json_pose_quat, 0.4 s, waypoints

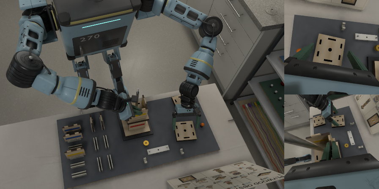R 491 51 226, 9 68 -73, 99 -12 1, 5. L 576 283 67, 52 -16 -84, -28 -96 1, 110. Base. Camera 984 -207 1250, -47 25 -84, 38 92 7
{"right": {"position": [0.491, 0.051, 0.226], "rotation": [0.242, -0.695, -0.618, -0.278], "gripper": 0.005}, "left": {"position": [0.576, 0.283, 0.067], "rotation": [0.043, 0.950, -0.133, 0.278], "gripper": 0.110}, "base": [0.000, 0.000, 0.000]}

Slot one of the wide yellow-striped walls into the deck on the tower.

{"right": {"position": [0.491, 0.051, 0.230], "gripper": 0.016}, "left": {"position": [0.577, 0.283, 0.066]}}
